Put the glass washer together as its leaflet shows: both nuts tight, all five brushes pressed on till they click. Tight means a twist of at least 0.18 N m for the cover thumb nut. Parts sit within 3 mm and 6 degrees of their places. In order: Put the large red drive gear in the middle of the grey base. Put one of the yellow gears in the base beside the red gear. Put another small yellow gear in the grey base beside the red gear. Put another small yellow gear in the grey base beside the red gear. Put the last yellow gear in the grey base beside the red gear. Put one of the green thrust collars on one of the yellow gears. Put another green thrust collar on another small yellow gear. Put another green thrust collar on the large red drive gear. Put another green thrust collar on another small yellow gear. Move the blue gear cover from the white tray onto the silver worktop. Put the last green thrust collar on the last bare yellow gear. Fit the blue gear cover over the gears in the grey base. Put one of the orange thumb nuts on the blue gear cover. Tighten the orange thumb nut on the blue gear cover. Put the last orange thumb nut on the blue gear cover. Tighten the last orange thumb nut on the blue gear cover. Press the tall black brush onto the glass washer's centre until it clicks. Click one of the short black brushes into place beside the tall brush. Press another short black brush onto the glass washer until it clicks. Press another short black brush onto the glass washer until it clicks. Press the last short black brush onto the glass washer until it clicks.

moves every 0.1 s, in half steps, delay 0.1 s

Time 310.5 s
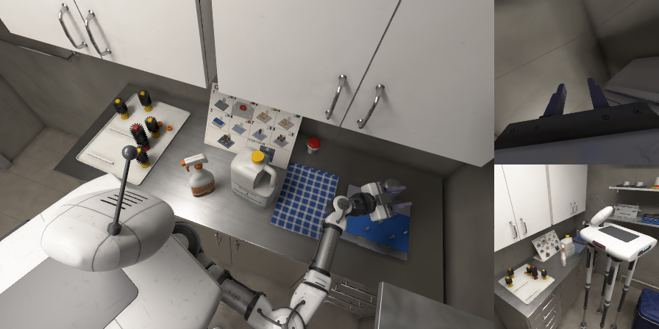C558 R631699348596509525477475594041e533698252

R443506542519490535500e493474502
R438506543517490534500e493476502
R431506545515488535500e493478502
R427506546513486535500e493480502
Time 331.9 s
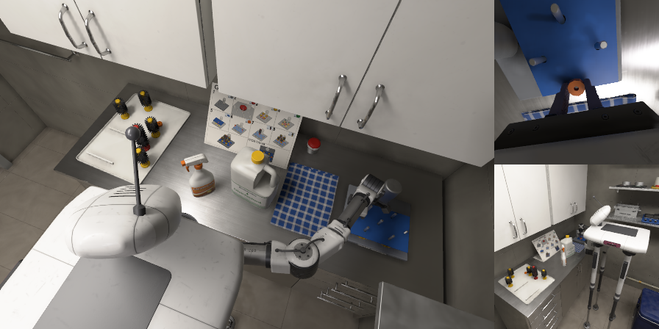C558 R617768359508600498468500405028e547706297

R500510500
R500512500
R500514500
hold
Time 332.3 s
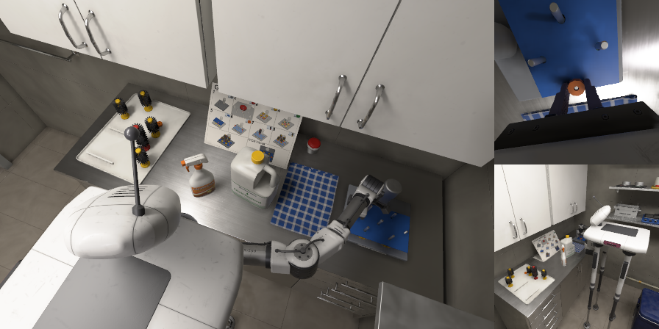C558 R617769359509600498468501405028e547706297

R502502501
R500502500
hold
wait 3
R498502501499542502500
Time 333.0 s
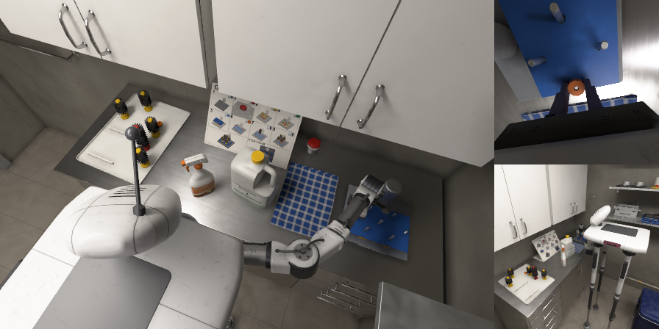C558 R617769359508600498468500405028e547707297

R498502501499584502500e501496519
R498502501500608500500
R498502501498610499500
R498502501499610502500e503502528
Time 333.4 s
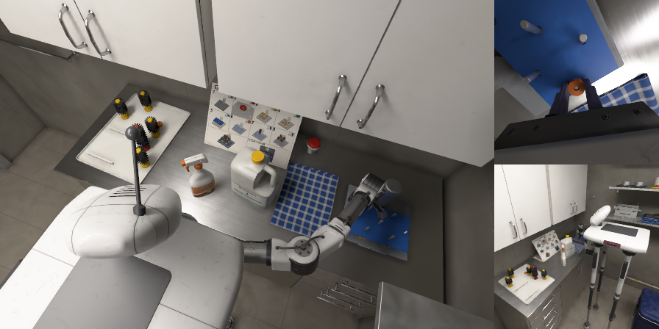C558 R617769359506600495430501429028e548706300

R498502501499608502500
R498502501499608502500e503500528
R498504501498608501500
R498504501498610501500
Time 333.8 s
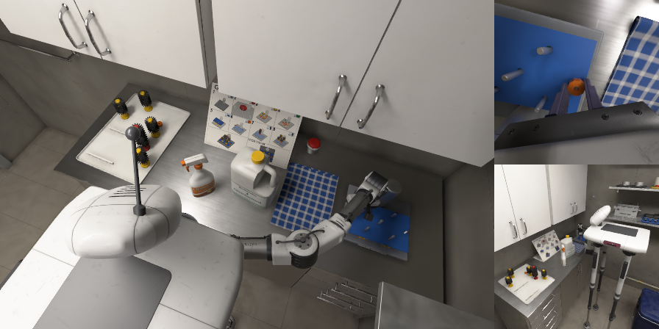C558 R617769359501600492400501497028e548706305

R498504501499610502500e501500519
R498504501499610502500
R498504501499608502500
R498504501499608502500
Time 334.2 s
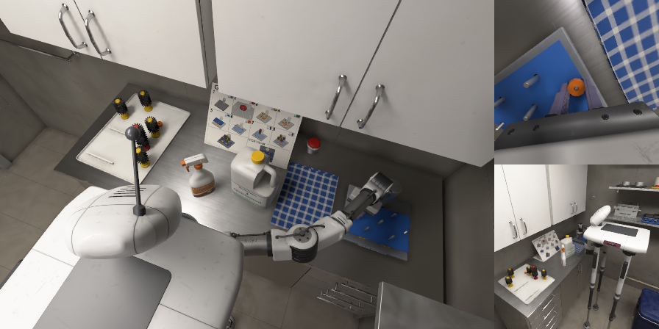C558 R617769359495600494426501567028e548706308

R498504501499610502500e498500493
R498504501499610502500
R498504501499608502500
R498504501499608502500e499490483
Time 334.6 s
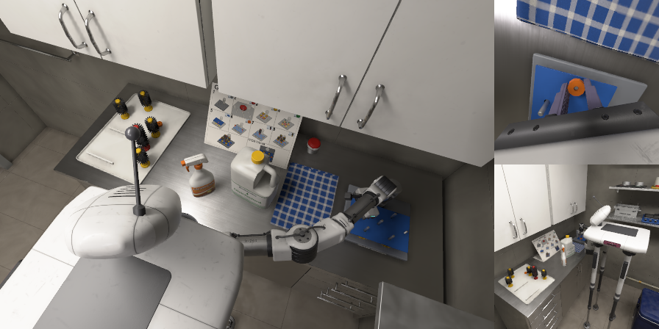C558 R617769359492600499492500600028e548707308

R498504501498610501500
R498504501498610501500
R498502501498608501500
R498502501498608501500e495480480
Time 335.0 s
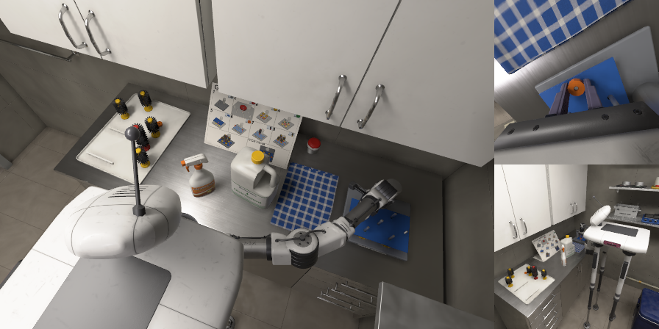C558 R617769359493600506563500578028e548705303

R498502501498608501500
R498502501498608501500
R498502501498602501500e493476490
R498502501499566502500
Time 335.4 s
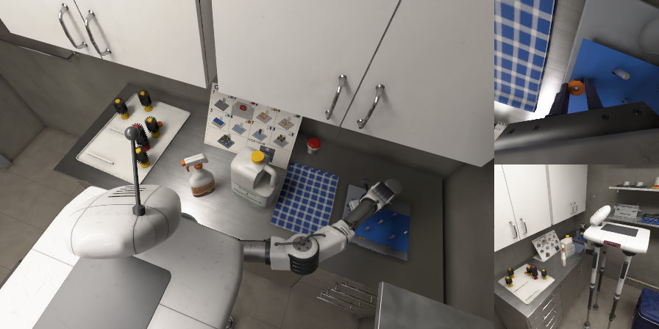C558 R617769359499600509599500513028e547701299

R498502501499528502500
hold
hold
R500500500500500500500
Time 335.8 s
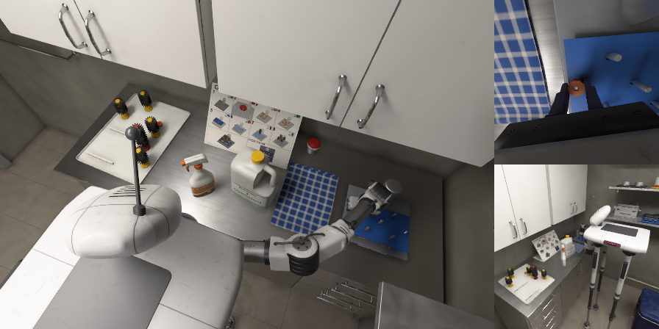C558 R617769359501600509599500483028e546698298

hold
hold
hold
R500500500500500500510
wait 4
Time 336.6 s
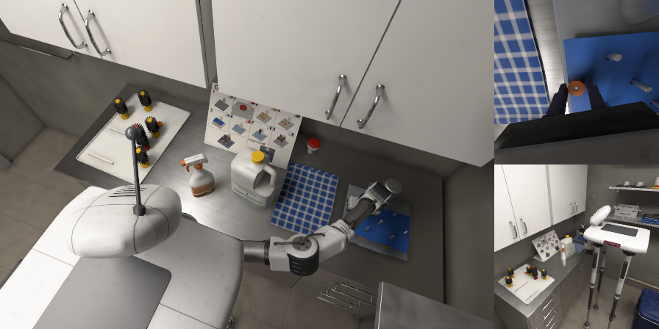C558 R617769359501600509598500483038e546698298

R499500502496498501500
R499500504491498502500
R497500503489498503500
R500500500489498503500
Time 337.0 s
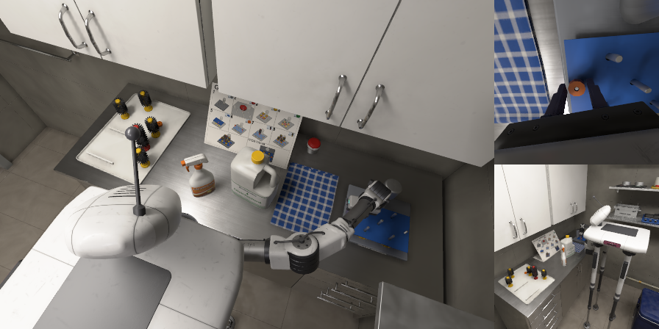C558 R617769359501600506599500484038e546698300

R500500500492466500500
R500500500496424499500
R500500500500396500500e501508498
R501500498502390501500
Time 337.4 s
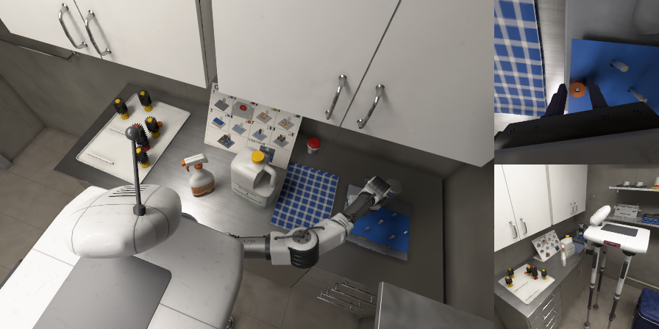C558 R617769359500600500600500508038e547700303

R500500500502390501500
R500500500500390500500e501510496
R500500500500390500500
R500500500500390500500e501508498
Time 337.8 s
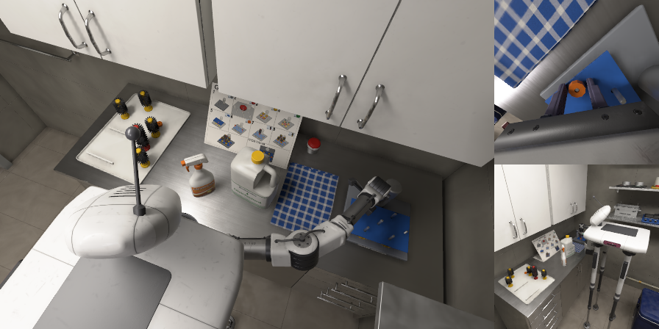C558 R617769359499600500573500568038e547702302

R500502500502390501500
R500500500502390501500e499506496
R501500498502390501500
R500498500501390498500
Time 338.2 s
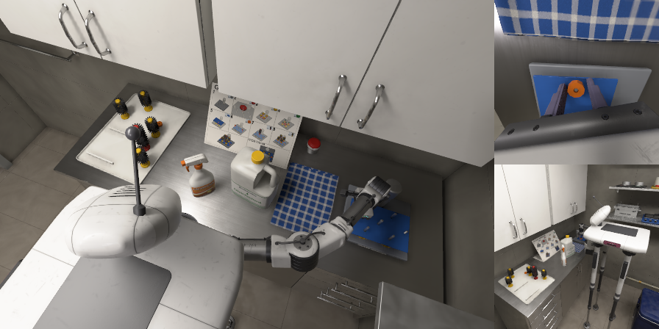C558 R617769359499600500495500600038e547704301

R500500500500390500500e501508498
R500500500500388500500
R500500500502388501500e502504501
R500502500502390501500
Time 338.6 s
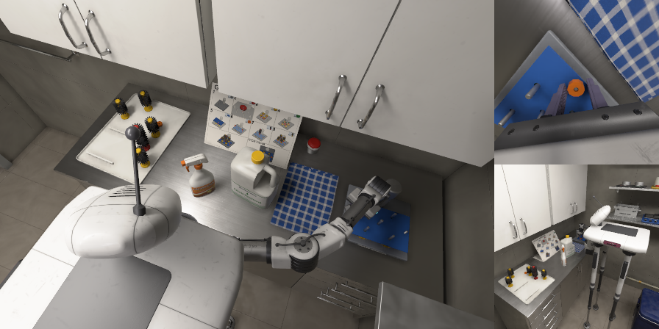C558 R617769359500600500427500568038e548706301

R500500500502390501500
R500500500500390500500e499506498
R500500500500390500500
R500500500501390498500
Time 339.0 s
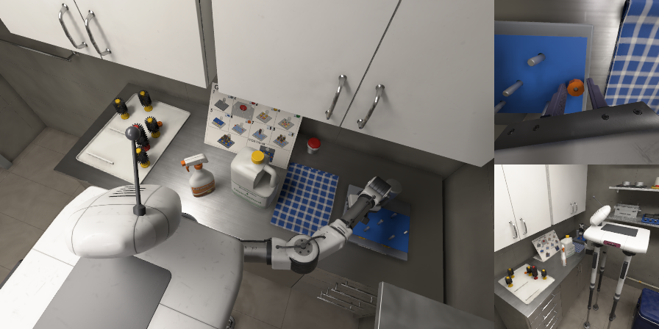C558 R617769359499600500400499498038e548707300

R500502500502390501500e501506498
R500500500502390501500
R502498501502388501500
R500500500502388501500e500506500
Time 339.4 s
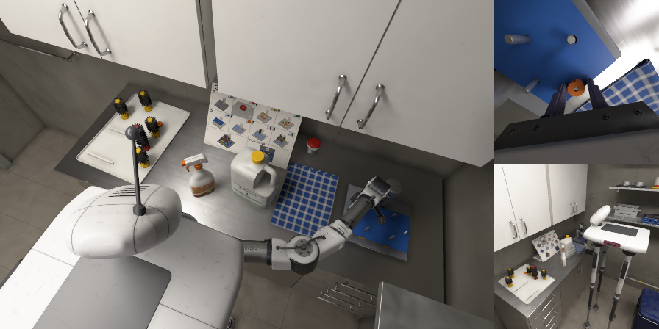C558 R617769359499600500423500436038e548708300

R500502500501390498500
R500500500501392498500
R500500500500424500500
R500500500500466500500e501496502
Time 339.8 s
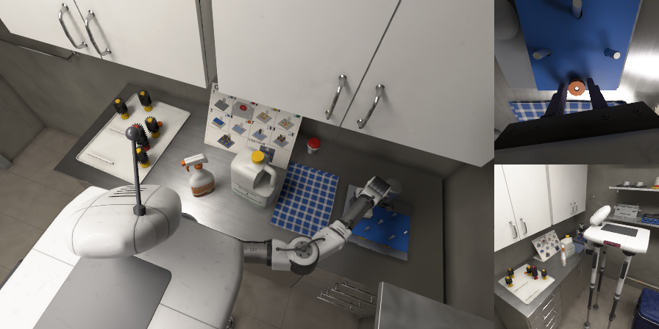C558 R617769359500600500500500400038e548710300

hold
R500498500500500500482
hold
hold
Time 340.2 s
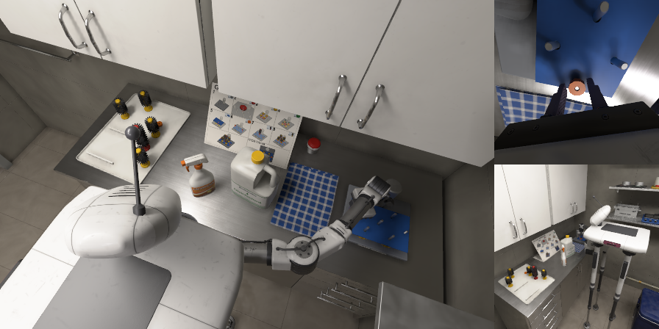C558 R617769359500600500515500401038e548710300

hold
hold
hold
R499500502500502500500
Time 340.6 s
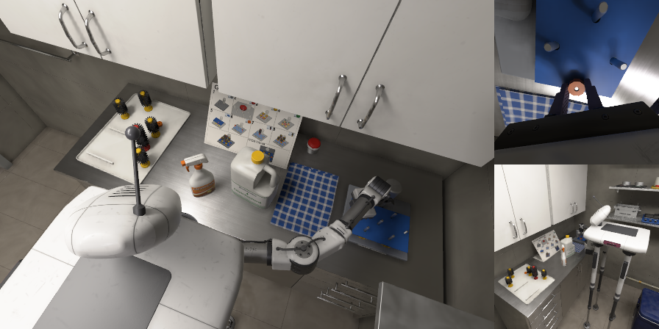C558 R617769359500600500515500401029e548710300

R499500502500536500500
R499500502500578500500
R500500500500606500500e500494500
R500500500500614500500
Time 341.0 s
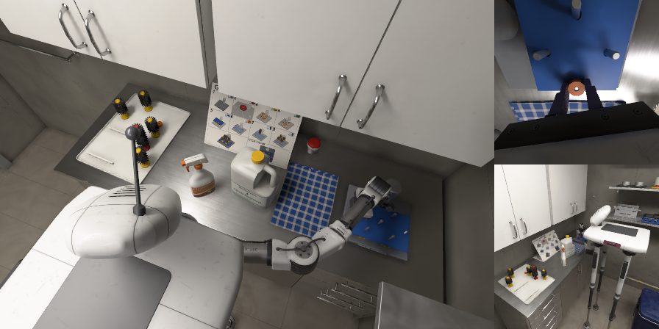C558 R617769359500600500481500402029e548710300

R500500500498614499500e499492502
R500500500498614499500
R500500500498614499500e499488504
R498500499499614502500
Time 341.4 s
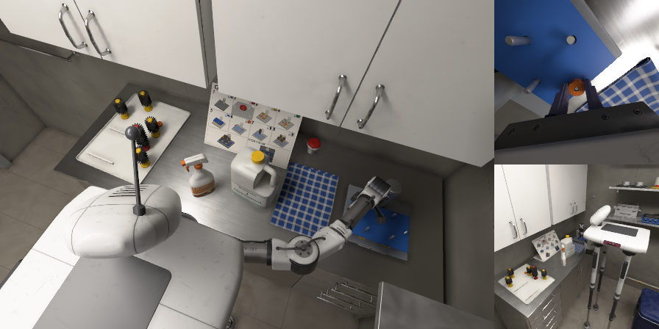C558 R617769359500600500416500445029e548709300

R498500499498614501500
R498500499498614501500e499492504
R498500499499616502500
R498502499499616502500e499490504
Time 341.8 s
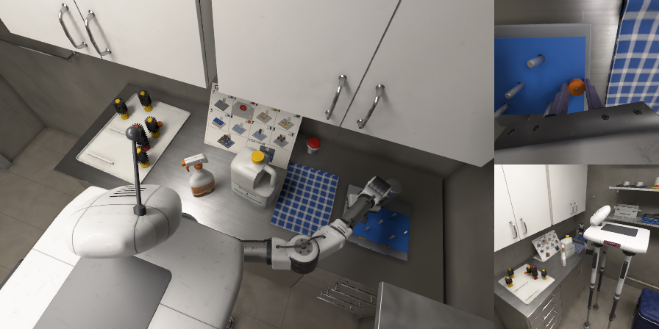C558 R617769359500600500401500512029e548707300

R498502501499614502500
R498502501498614501500
R498502501498614501500e497492503
R498502501499614502500
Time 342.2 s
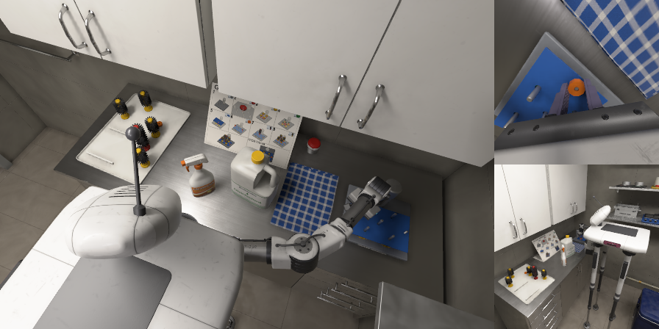C558 R617769359500600500448500585029e548706301

R498502501499614502500e497486503
R498502501498614501500
R498502501498614501500
R498502501498614501500e496490505
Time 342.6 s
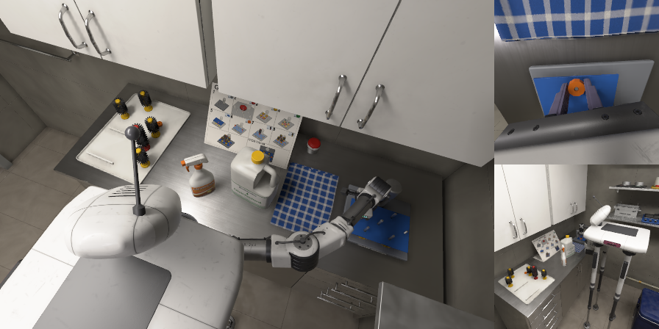C558 R617769359500600500525500597029e547703302

R498502501500614500500
R498502501498614501500
R497502503498614501500e497488510
R497502503499614502500
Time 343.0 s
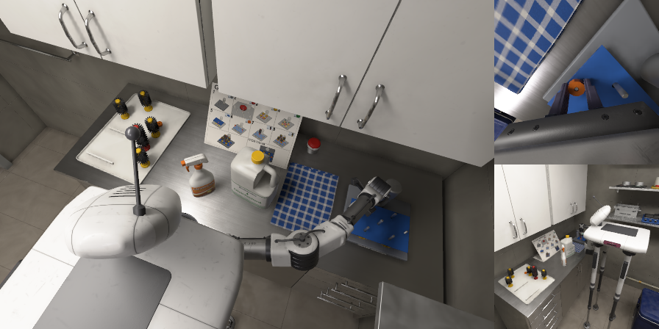C558 R617769359500600500587500550029e547702302

R497502503500614500500
R497502503500610500500e498486506
R497502503499578502500
R497502503499536502500
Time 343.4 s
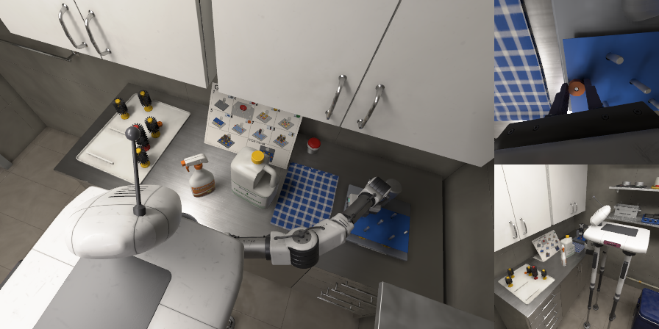C558 R617769359500600500597500475029e546699303

hold
hold
R500500500500500500500
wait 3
R499500502500500500510
R500500500500500500509
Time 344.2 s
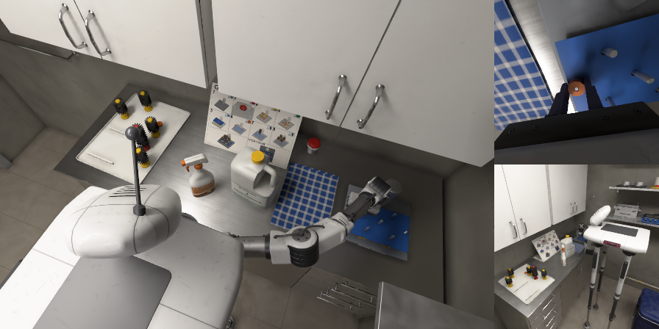C558 R617769359500600500594500467029e546698304

hold
R500500500
R500500500500498500500
R500500500500470500500
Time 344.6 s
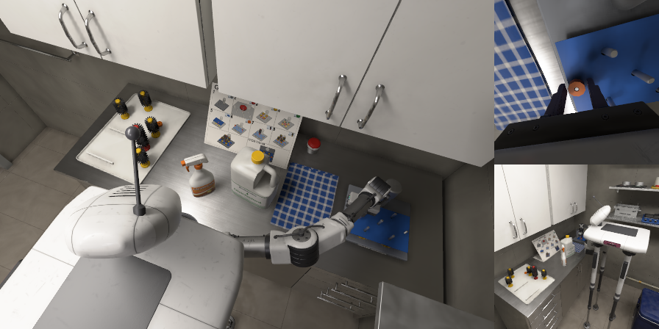C558 R617769359500600500594500467038e546698304

R499500502500430500500
R499502502500400500500e501510496
R499500502502392501500
R500500500502390501500
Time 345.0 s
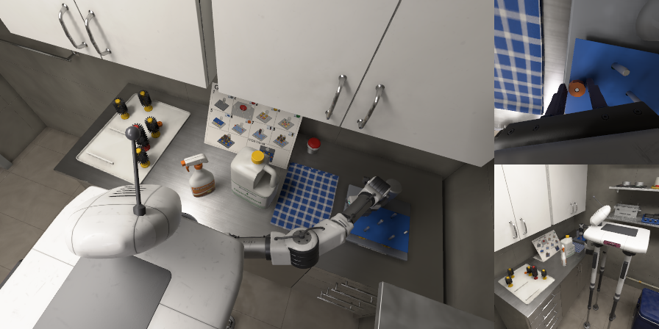C558 R617769359500600500599500517038e547700303

R501500498502390501500e501508496
R500502500500390500500
R500498500500390500500
R498500499500388500500e502512494
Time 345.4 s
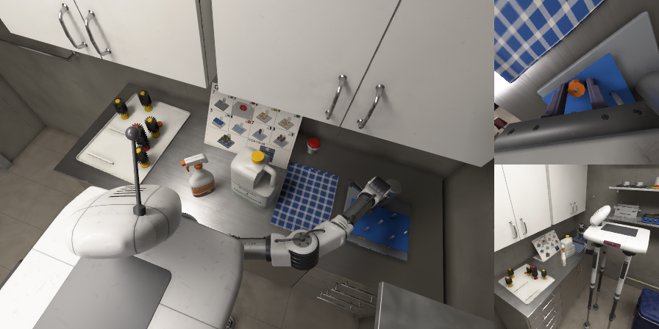C558 R617769359500600500559500581038e547702302

R501500498502388501500
R500502500502390501500e501506498
R500500500502390501500
R500500500501390498500
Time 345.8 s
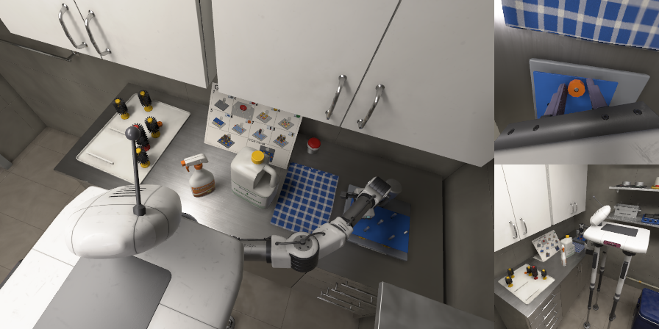C558 R617769359499600500486500599038e547704301

R500500500500390500500e501510498
R500500500500390500500
R500500500502390501500e502504501
R500500500502390501500
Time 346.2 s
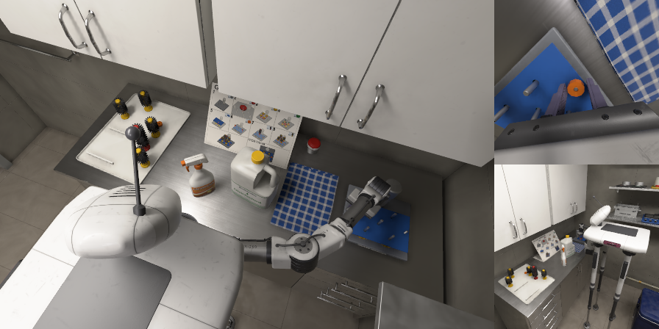C558 R617769359500600500421500561038e548706301

R500500500502390501500
R500500500500388500500e500506500
R500502500501390498500
R500500500501390498500
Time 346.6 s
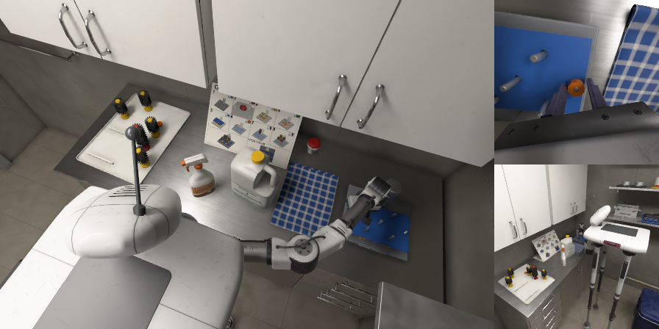C558 R617769359499600500400499498038e548708301

R500500500502390501500e501508498
R500500500502390501500
R500500500502390501500e500502500
R500500500500388500500
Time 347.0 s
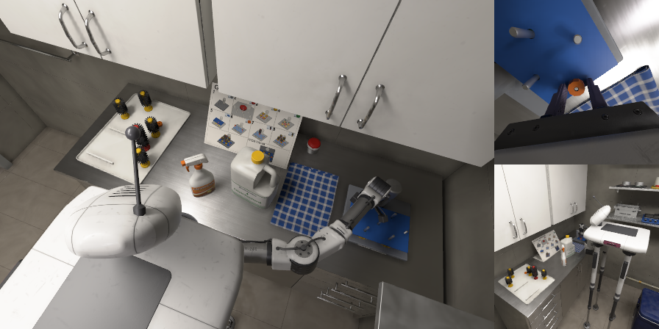C558 R617769359500600500437500422038e548709300

R502500501501390498500
R499502502502416501500e500502500
R500500500500458500500
hold
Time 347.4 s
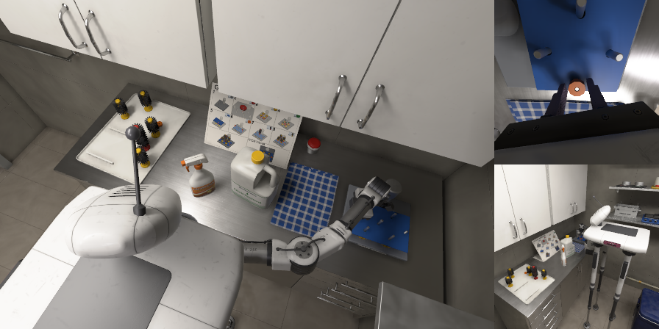C558 R617769359499600500498500400038e548710300

R500500500500500500482
hold
hold
hold
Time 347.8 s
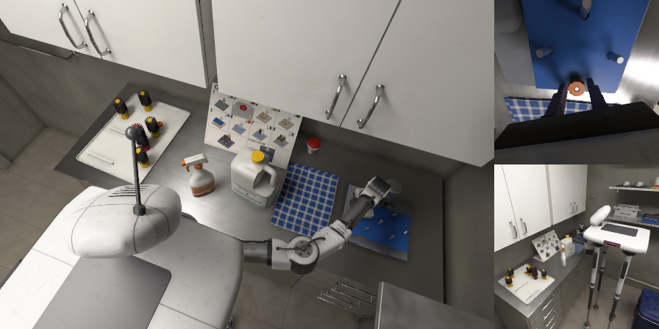C558 R617769359499600500499500400038e548710300

hold
hold
hold
R500500500500528500500
R500500500500570500500
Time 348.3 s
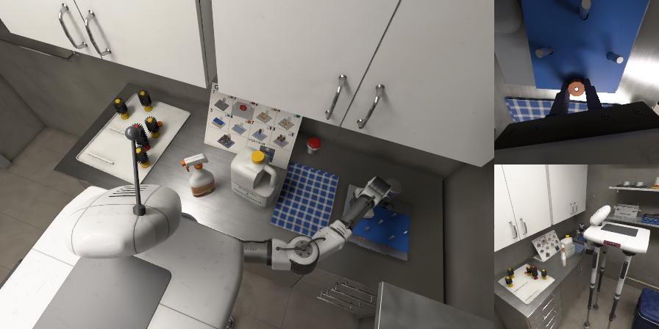C558 R617769359500600500498500400027e548710300

R500500500498604499500e499494502
R500500500498614499500
R500500500498616499500
R500500500498616499500e499490502
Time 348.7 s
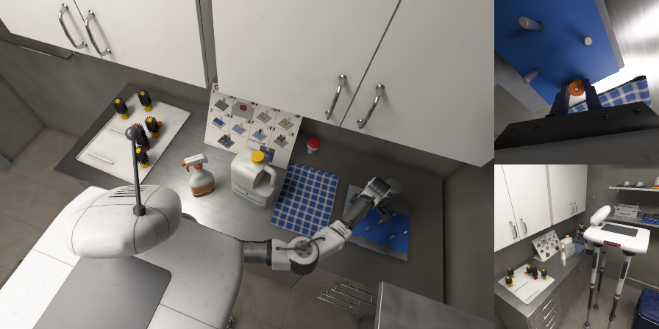C558 R617769359500600501434500425027e548709300

R498500499498616501500
R498500499498616501500
R498500499498616501500e499492504
R498500499498616501500
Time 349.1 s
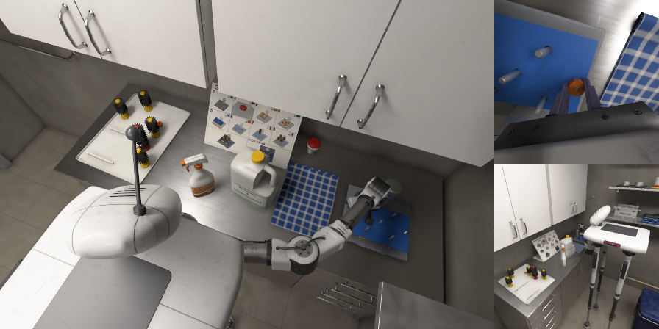C558 R617769359500600501400500497027e548708300

R498500499498616501500e500488508
R498500501499616502500
R498500501499616502500e498488506
R498500501499616502500
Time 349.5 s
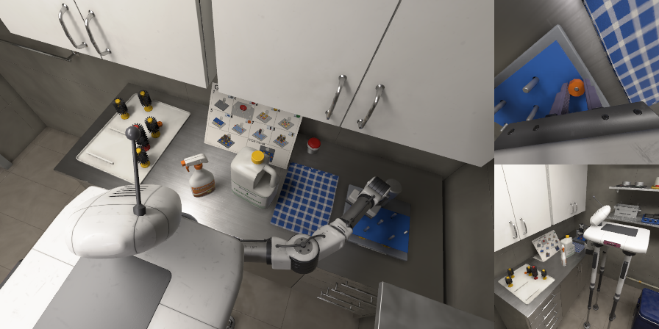C558 R617769359501600500429500570027e548706300

R498500501499616502500
R498500501499618502500e498490506
R498500501499618502500
R498500501499616502500
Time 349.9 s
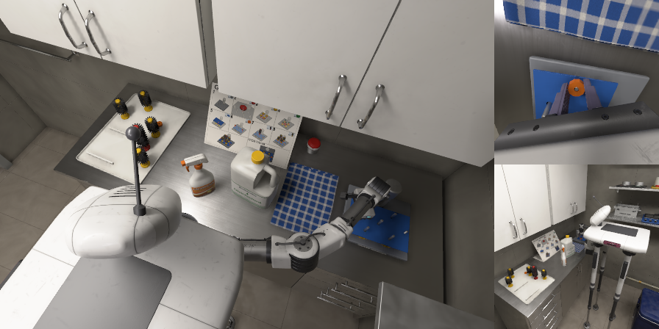C558 R617769359500600500502500600027e547704301

R498500501499616502500e498488506
R498500501499616502500
R498500501498616501500
R498500501498616501500e498490508
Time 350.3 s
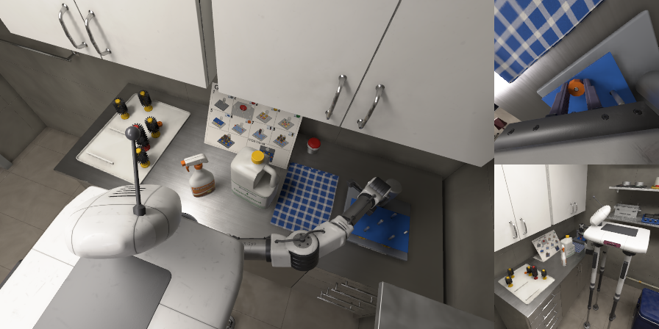C558 R617769359500600501574500567027e547702302

R498500501498616501500
R497500503498616501500e497488510
R497500503498588501500
R497500503499544502500
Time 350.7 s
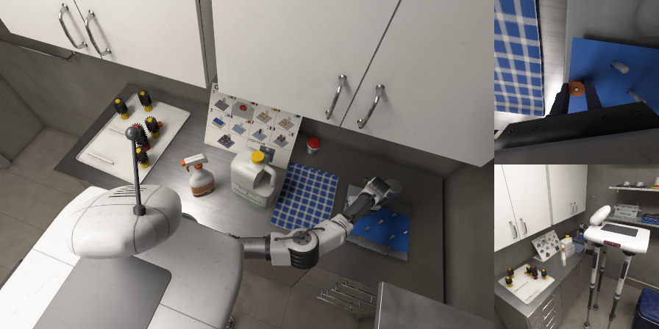C558 R617769359500600500600500493027e547700303

hold
hold
R500500500500500500500
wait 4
R500500500500500500511
hold
hold
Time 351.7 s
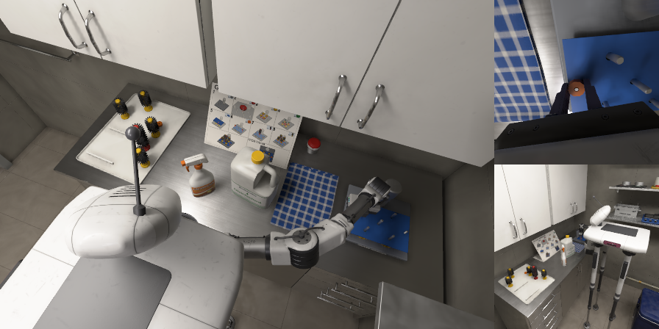C558 R617769359500600500598500483027e546699303

hold
hold
R500500500
R500500500499478502500
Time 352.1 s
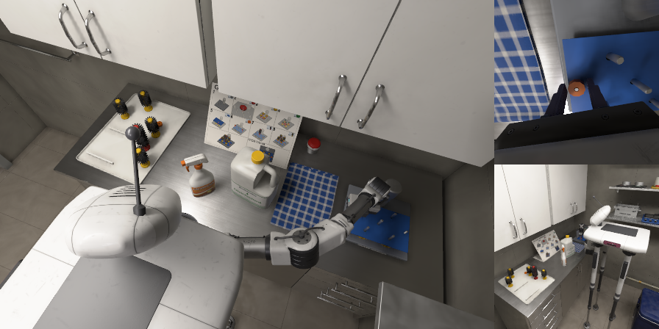C558 R617769359500600500598500483038e546699303

R499500502499438502500
R499500502502406501500e503510497
R498502501502392501500
R498500499502390501500
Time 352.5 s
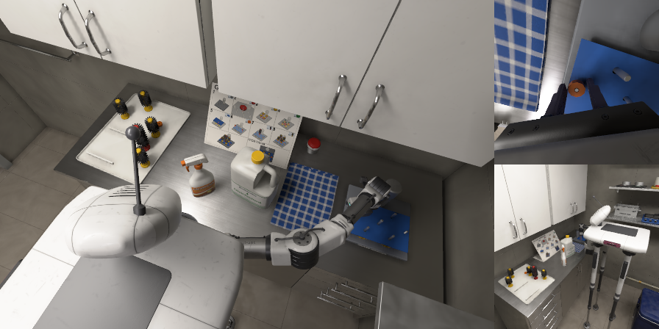C558 R617769359500600500596500528038e547701303

R500502500500390500500e501510498
R502500499501390498500
R500500500502388499500
R500500500502390501500e501510496
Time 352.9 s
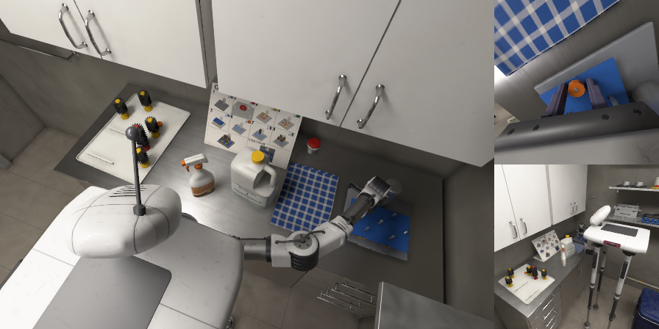C558 R617769359500600500549500587038e547703302

R500500500500390500500
R500500500500390500500e501504502
R500502500500390500500
R500500500502390501500
